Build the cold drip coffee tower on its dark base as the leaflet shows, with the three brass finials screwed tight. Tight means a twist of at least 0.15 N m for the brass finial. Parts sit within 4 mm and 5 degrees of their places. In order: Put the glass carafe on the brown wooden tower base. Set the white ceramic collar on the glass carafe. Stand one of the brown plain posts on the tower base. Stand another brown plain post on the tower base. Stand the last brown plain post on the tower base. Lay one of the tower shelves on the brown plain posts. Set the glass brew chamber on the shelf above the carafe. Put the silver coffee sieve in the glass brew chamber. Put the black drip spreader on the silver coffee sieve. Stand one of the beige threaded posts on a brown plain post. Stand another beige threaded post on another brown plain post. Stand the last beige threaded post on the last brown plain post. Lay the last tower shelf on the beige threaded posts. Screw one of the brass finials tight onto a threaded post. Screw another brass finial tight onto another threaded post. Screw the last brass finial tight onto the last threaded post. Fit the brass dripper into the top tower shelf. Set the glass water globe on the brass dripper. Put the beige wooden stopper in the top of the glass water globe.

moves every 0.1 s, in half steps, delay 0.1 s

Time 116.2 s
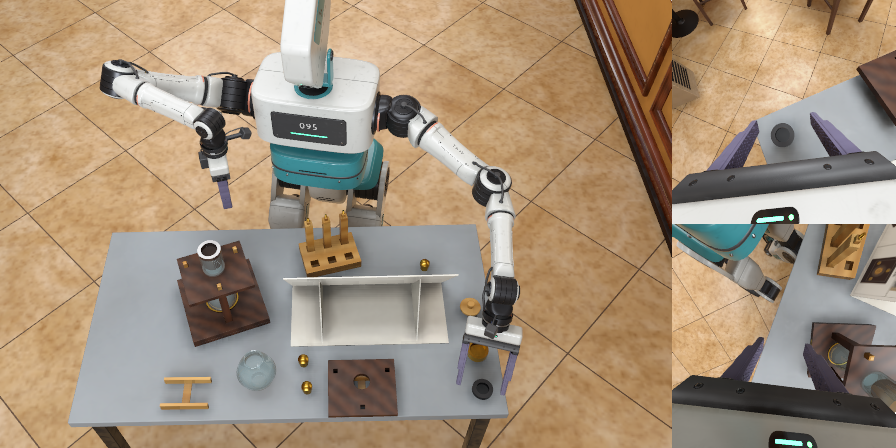C551 R410861570500600500523499403074e346792611 L573897443487587452404500527096e585834550

R502500498500498500500 L504500502
hold
R500500500
hold
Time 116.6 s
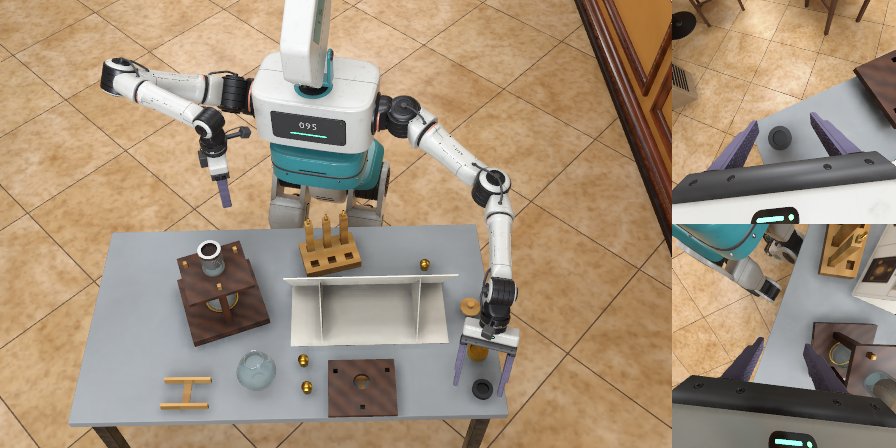C551 R410861570500600499524499403074e346792610 L574897443487586452404500527096e586834551

hold
hold
R498486500 L502482500500500500479
R494470501 L504462502500498500500
R482460504500498500500 L509458509
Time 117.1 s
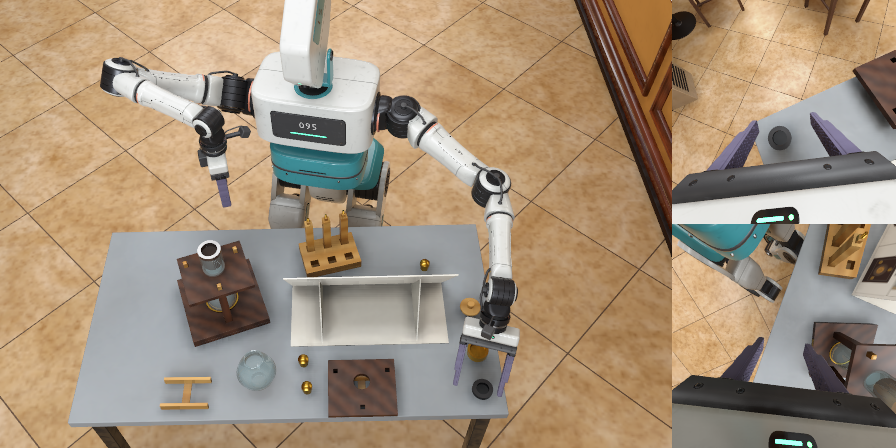C551 R409859570500600500524500403074e346791612 L574894443487586452404500526096e586832551

R465460507 L515468513500498500500
R449480512500498500500 L521500514500496500500
R439502513502498500500 L523530514
R443522511502498500500 L515540511502498500500
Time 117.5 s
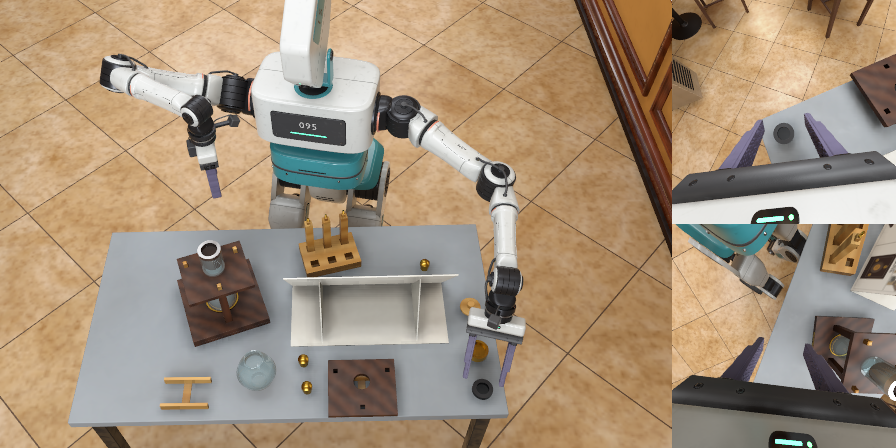C551 R400853572501600499526499403074e341798620 L577891446488586451403500524075e589832555

R457536508500498502500 L506534505
R477536506500498502500 L500518500
R492526503
R498512500
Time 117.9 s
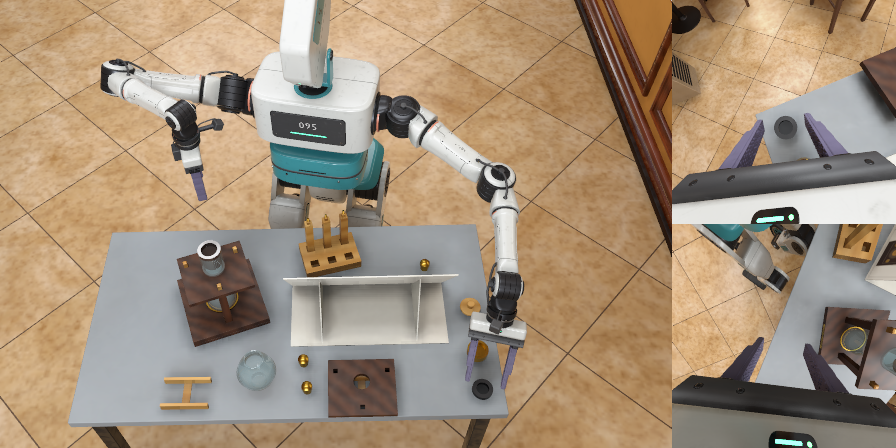C551 R393860574501600500527500404074e339805625 L579897447488587452403500523075e589833555

R500504500
hold
hold
L500512500
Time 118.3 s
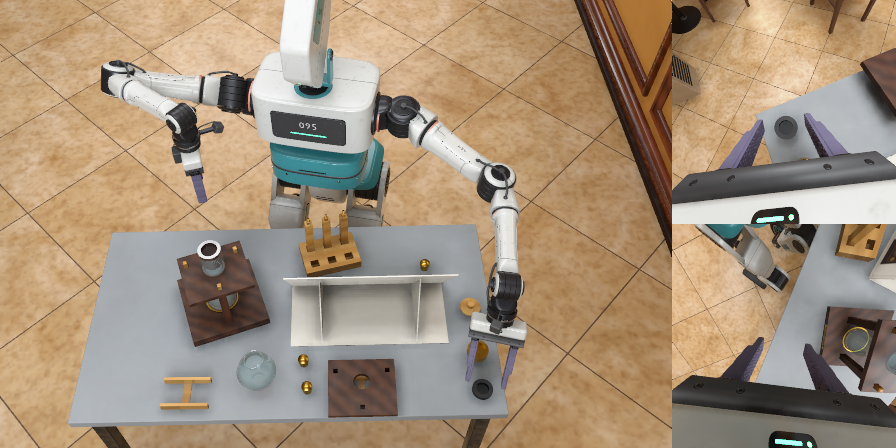C551 R392861574500600500527500404074e339805625 L579897447488587452403500523075e589833555

L500528500498500500500
L500540500
L500544502
L498536500
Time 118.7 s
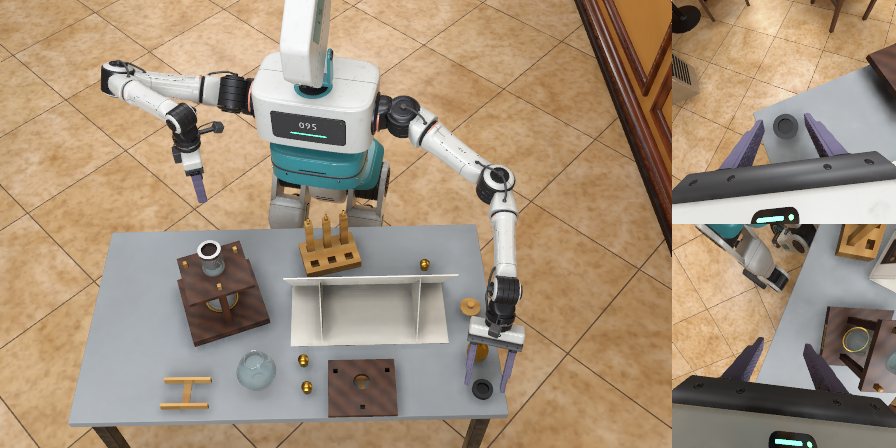C551 R392861574500600500527500404074e339805625 L579903447488586451403500523075e589835555

L498524500
L500512500
L500504500
hold
